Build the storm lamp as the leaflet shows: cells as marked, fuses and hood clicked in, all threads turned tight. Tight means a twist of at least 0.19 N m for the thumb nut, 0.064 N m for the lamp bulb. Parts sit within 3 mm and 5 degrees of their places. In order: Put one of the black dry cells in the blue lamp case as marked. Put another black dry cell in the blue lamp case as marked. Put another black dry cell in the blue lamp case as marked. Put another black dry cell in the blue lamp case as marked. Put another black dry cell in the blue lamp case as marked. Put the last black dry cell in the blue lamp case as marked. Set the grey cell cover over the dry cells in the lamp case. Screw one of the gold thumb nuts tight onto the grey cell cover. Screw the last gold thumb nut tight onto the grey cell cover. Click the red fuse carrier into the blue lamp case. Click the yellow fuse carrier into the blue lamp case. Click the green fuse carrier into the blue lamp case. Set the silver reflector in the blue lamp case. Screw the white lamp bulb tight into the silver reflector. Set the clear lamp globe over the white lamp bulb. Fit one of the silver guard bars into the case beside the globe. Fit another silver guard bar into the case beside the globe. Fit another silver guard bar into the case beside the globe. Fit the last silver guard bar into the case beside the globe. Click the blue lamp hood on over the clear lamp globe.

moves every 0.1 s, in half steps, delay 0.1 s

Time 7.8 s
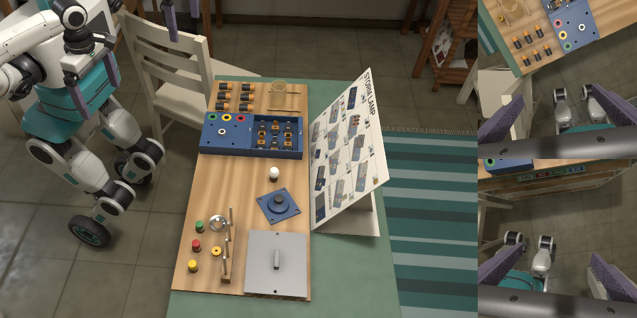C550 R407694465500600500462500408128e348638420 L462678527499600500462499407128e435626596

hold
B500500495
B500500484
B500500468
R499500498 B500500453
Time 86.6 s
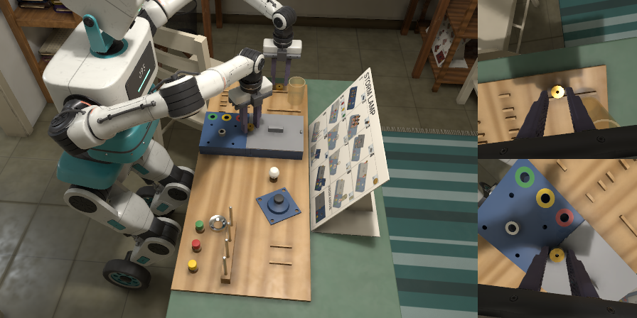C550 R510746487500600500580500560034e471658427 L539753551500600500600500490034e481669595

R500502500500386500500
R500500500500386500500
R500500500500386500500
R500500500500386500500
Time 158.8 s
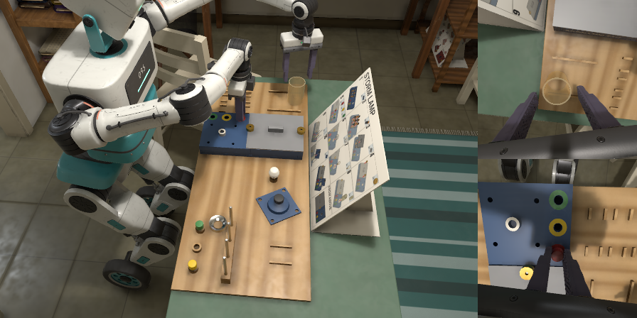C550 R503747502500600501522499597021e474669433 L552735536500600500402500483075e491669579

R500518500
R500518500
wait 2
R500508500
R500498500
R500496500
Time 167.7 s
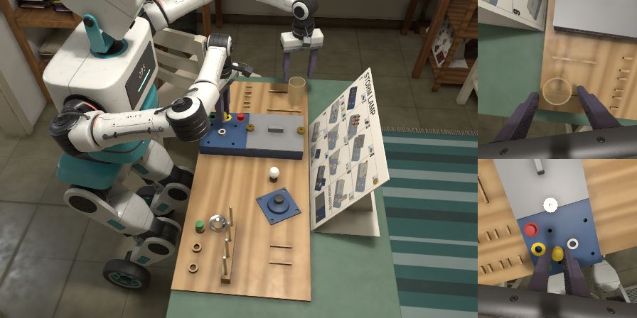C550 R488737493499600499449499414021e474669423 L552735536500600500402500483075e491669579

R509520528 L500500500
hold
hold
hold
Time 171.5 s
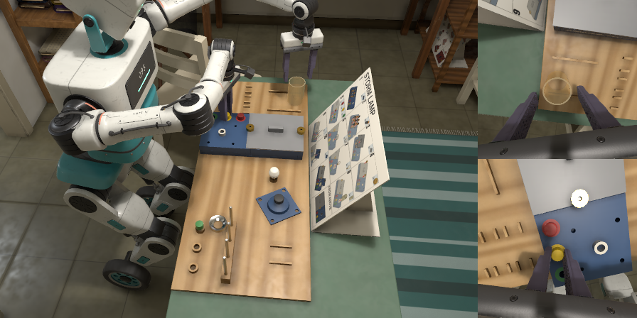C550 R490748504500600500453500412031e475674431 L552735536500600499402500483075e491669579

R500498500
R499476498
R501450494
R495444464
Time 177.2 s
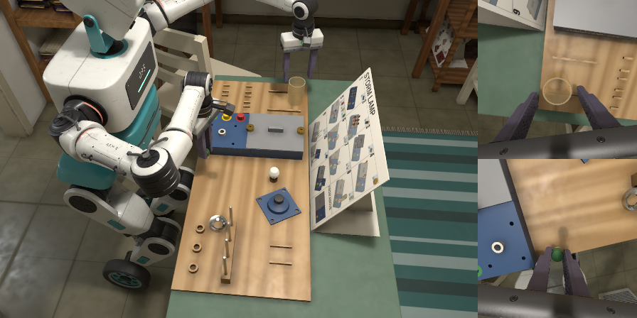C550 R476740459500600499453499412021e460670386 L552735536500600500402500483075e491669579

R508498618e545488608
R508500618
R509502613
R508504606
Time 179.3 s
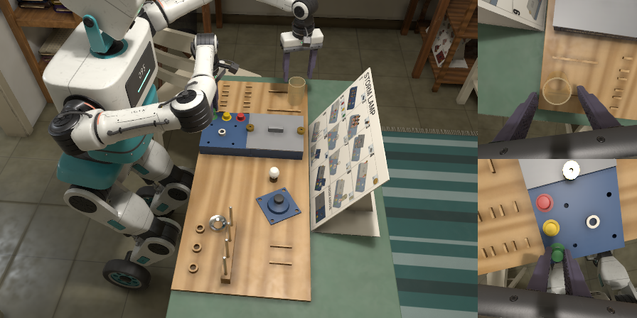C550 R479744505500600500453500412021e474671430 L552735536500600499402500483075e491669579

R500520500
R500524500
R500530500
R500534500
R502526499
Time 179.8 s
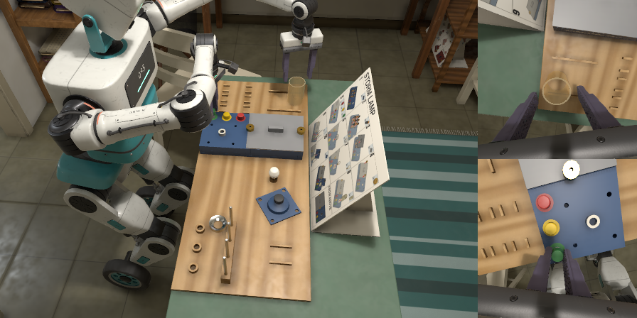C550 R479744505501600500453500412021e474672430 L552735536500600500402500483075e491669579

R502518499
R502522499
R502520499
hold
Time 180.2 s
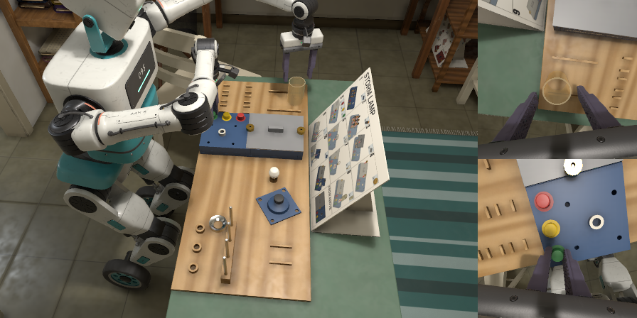C550 R479748505500600500453500412021e475673430 L552735536500600499402500482075e491669579

hold
R502506499
R502498499
R502496499
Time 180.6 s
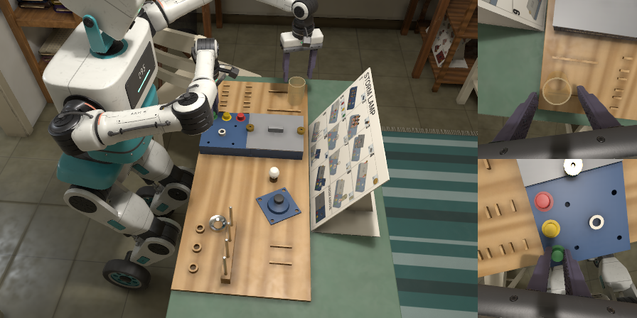C550 R479748505500600500453500412021e475673430 L552735536500600499402500483075e491669579

hold
hold
hold
R500500500500500500500
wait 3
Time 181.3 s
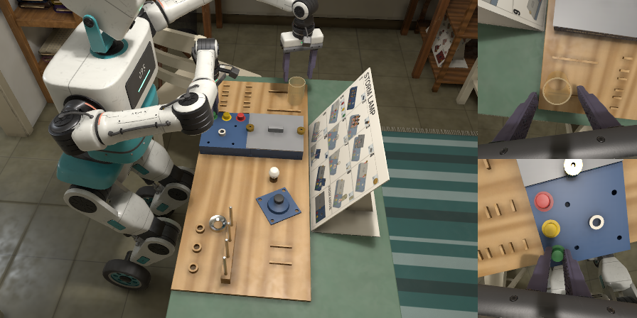C550 R479748505500600500453500412021e475673430 L552735536500600499402500483075e491669579

R500500500500500500540
R500500500500500500540
R500500500500500500540
R500500500500500500540
R500500500500500500540
R500500500500500500540
R500500500500500500540
R500500500500500500540
R500500500500500500540
R500500500500500500524
hold
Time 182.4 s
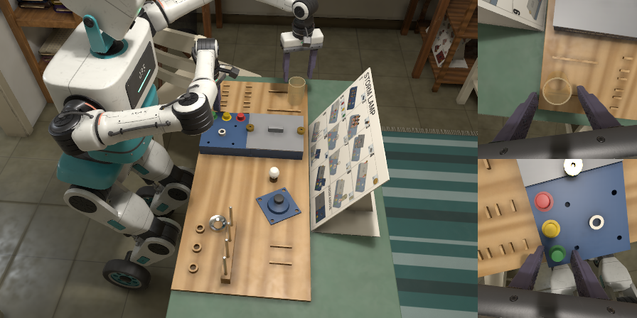C550 R479748505500600500453500412061e475673430 L552735536500600499402500483075e491669579

hold
R500498500
R500474497
R501444494499500498500
R504444458499498498500
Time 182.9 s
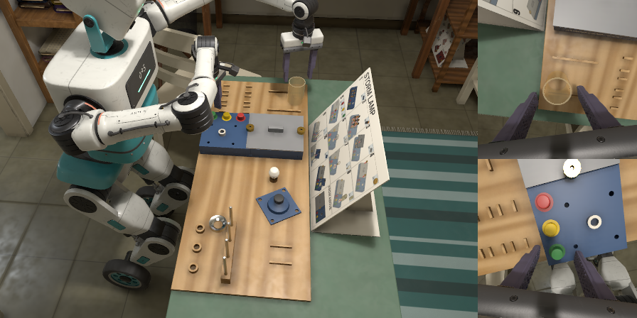C550 R479744504500600500453500412064e475672430 L552735536500600499402500483075e491669579

R506466414500494500500
R509490384500492500500
R509508374498490501500
R508520372498490501500
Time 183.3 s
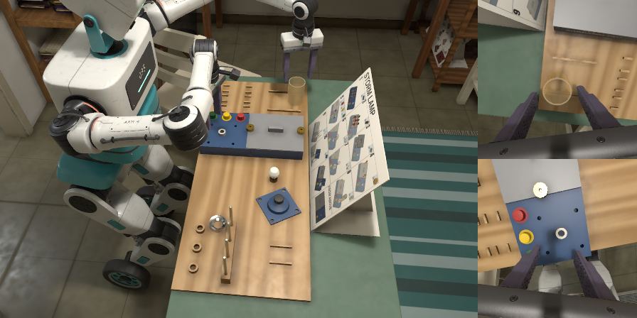C550 R480738489501600500456501410064e472669414 L552735536500600499402500483075e491669579

R508524372498490501500
R508524372498490501500
R509524374498490501500e437518398
R507524375498492501500e429520403
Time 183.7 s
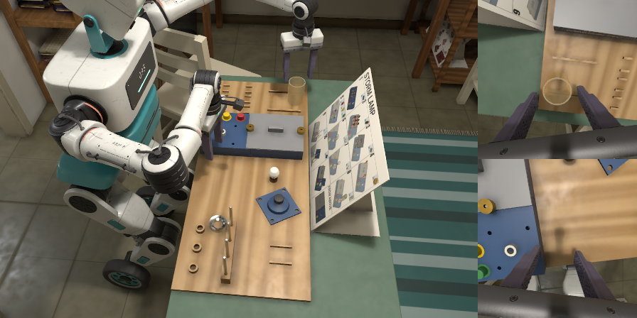C550 R482743458501600501464501407064e463674388 L552735536500600499402500483075e491669579

R507524375498492501500e424520414
R508524372498490501500
R509524374497490500500
R507522378497492500500
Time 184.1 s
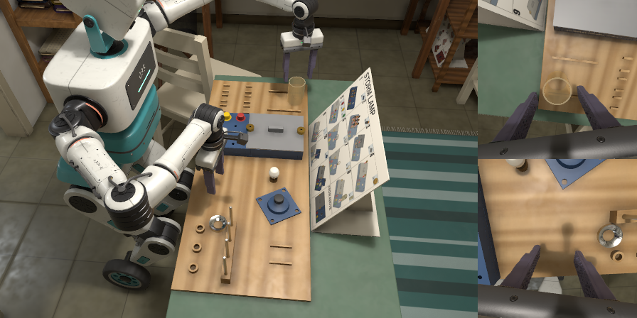C550 R484748430500600501471501404064e445678368 L552735536500600499402500483075e491669579

R506522384498492501500
R506518404498492501500
R505514429497494500500
R503506460
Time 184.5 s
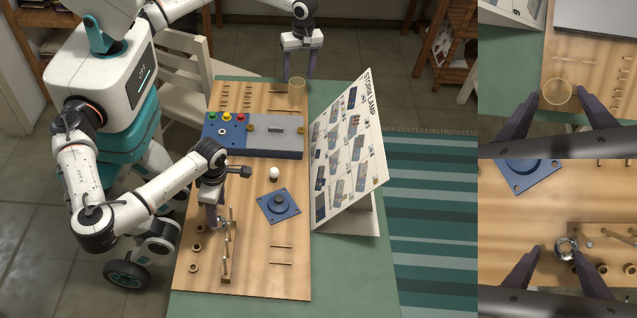C550 R485752407500600501477501403064e429683358 L552735536500600499402500483075e491669579

R502502486
hold
hold
hold
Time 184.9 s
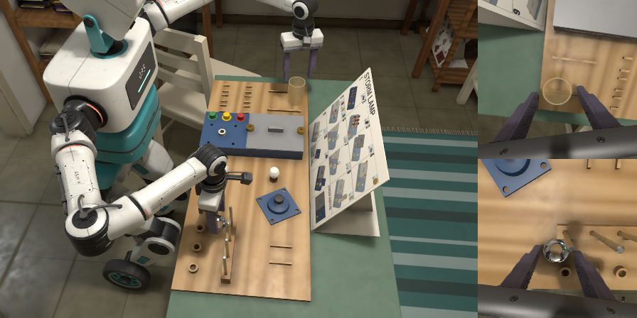C550 R485753404500600500477500403064e427683357 L552735536500600499402500482075e491669579

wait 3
R500498503
hold
R500500500
hold
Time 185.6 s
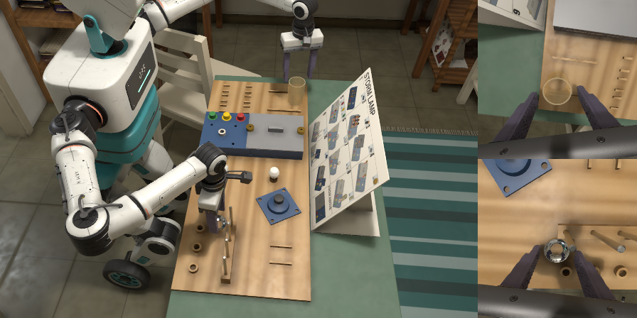C550 R485753405500600500477500403064e427683357 L552735536500600499402500483075e491669579

R500506500
R501518502
R501528502e504500502
R498528501
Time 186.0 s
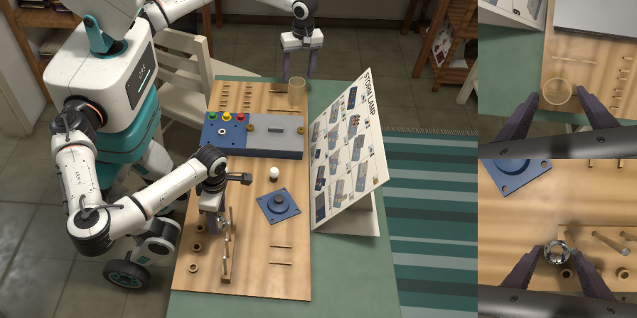C550 R485755405500600500477500403064e427684357 L552735536500600499402500483075e491669579

R500520500
R500510500
hold
hold
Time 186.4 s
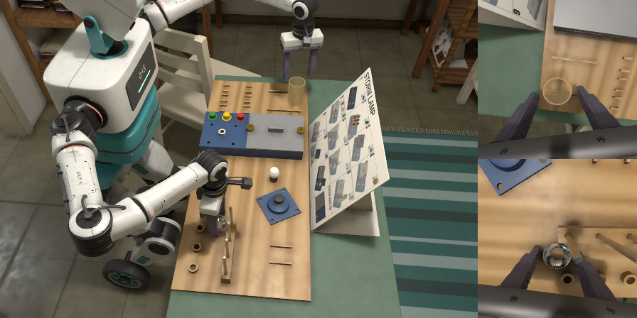C550 R486759405500600500477500403064e428684357 L552735536500600499402500483075e491670579

R500500500501500502481
hold
hold
hold
hold
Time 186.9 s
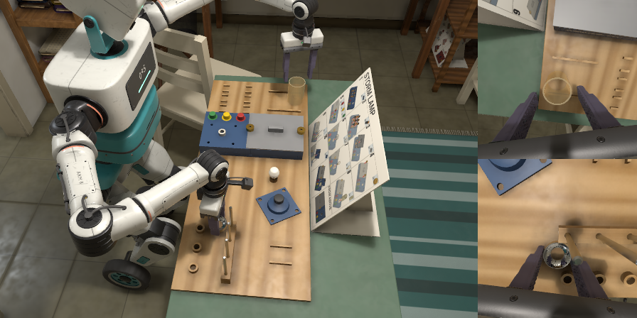C550 R486759405500600500477500403050e428684357 L552735536500600499402500483075e491670579

hold
R500490500499500498495
R500462500
R501438514500500500500
R501430549
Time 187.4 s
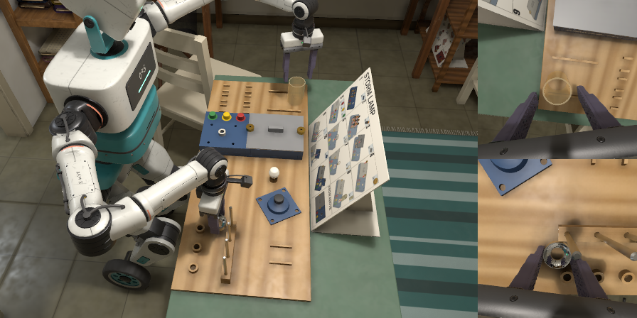C550 R486756405501600500477500403050e427683357 L552735536500600500402500483075e491670579

R502436580
R502456603
R501476616e579472553
R502490620
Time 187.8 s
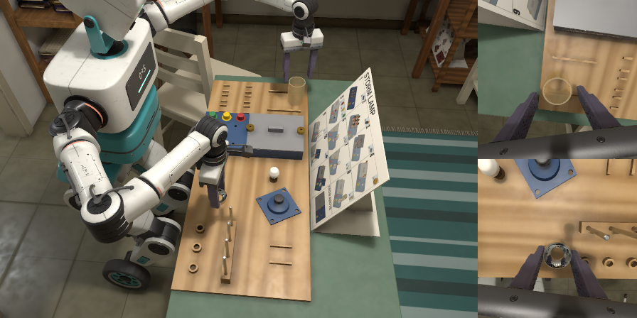C550 R486742420500600500477500403050e438678363 L552735536500600500402500483075e491670579

R503496622
R503500622
R503500622
R503500622e565488591
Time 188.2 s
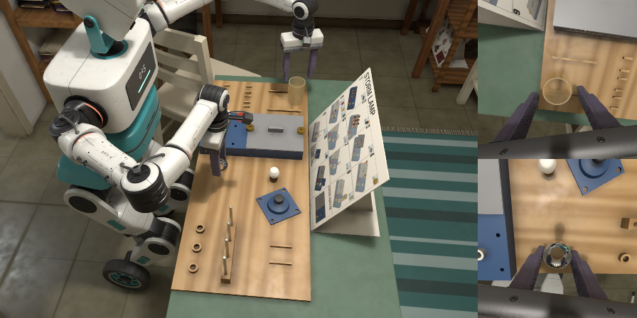C550 R486741447500600499477499403050e456674379 L552735536500600500402500483075e491670579

R503502619e557488597
R503504615
R502508600
R503510578
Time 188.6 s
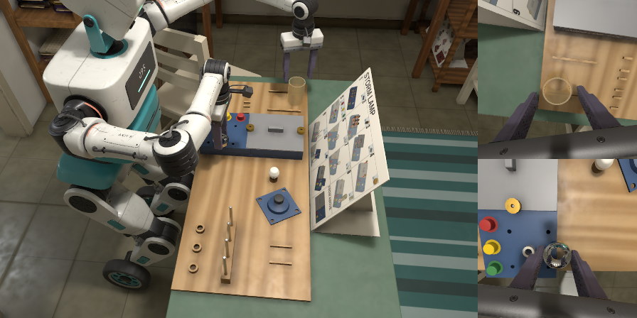C550 R487741470499600499477499403050e469672400 L552735536500600500402500483075e491669579

R504512549
R501508522
hold
hold
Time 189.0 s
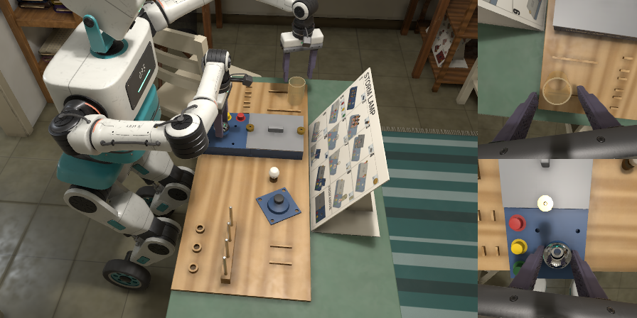C550 R487744485500600500477500403050e472673411 L552735536500600500402500483075e491669579

hold
hold
hold
R502502499
R502506499499500498500
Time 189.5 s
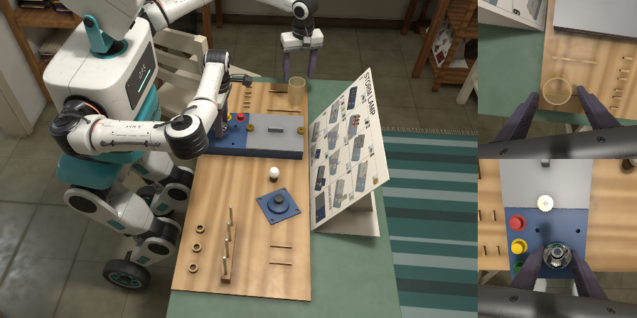C550 R487744484500600500477500403050e472673411 L552735536500600499402500483075e491669579

R500510500
R500510500
R500508500
R500508500
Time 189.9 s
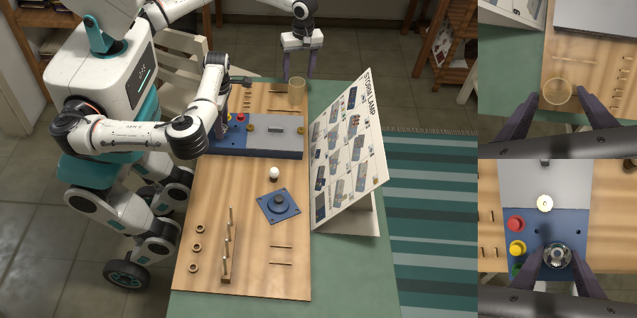C550 R487745484501600499477500403050e473674411 L552735536500600499402500483075e491669579

R500510500
R500510500
R500510500
R500508500
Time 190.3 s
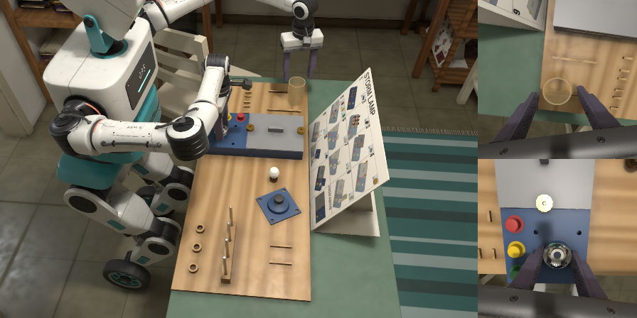C550 R487747484501600499477500403050e473675411 L552735536500600499402500483075e491669579

R500506500
hold
hold
R500502500500500500512
hold
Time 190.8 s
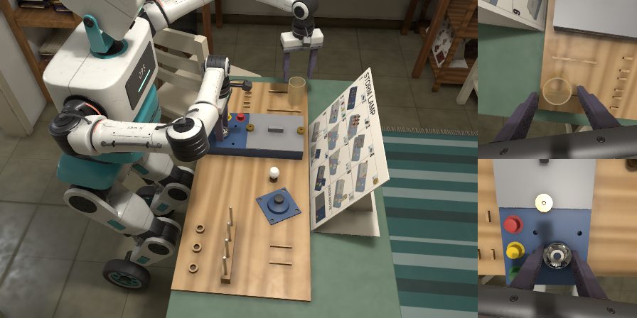C550 R487749484501600500477500403050e473675411 L552735536500600499402500483075e491669579

hold
hold
R500488500
R500462500
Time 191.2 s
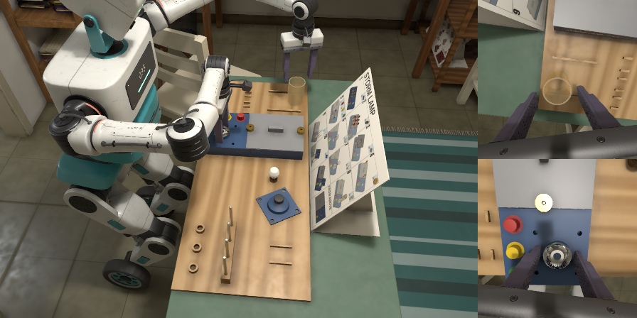C550 R487749484501600500477500403062e473675411 L552735536500600499402500483075e491669579

R513448488
R545460457
R572480429
R583496417
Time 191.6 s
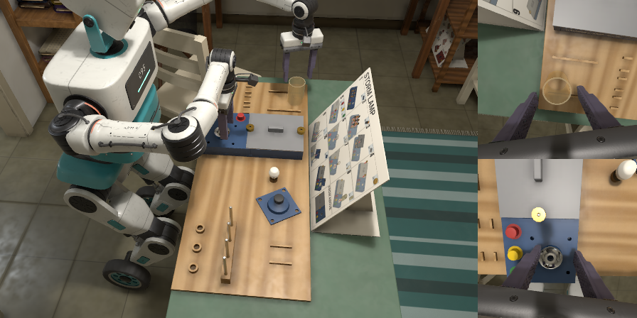C550 R494740478501600500477500403062e471672408 L552735536500600499402500483075e491669579

R584504415
R586508414
R586510414500500500500
R581510418
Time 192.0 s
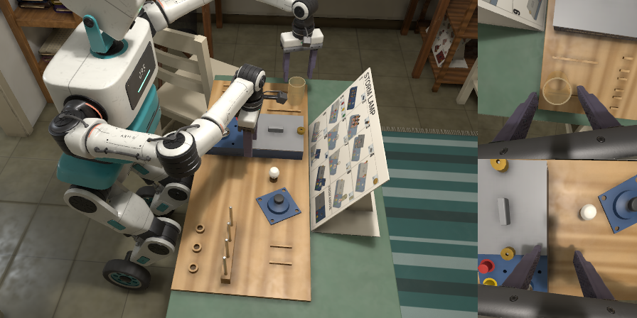C550 R512741460500600500477500403062e469675399 L552735536500600499402500483075e491669579

R572510429
R557506446
R538504464
R517502483
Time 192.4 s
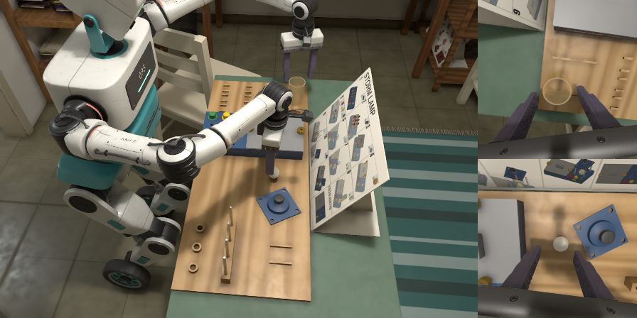C550 R525742447499600501477501403062e469678397 L552735536500600499402500483075e491669579

hold
hold
R500512503499500498486e501498502
R501526504e502504503
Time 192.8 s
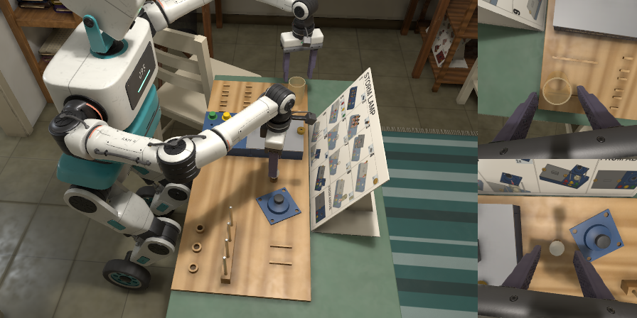C550 R527743444500600500477500403062e469678398 L552735536500600499402500482075e491669579

R500534503
R500536500
R500532500
R500524500
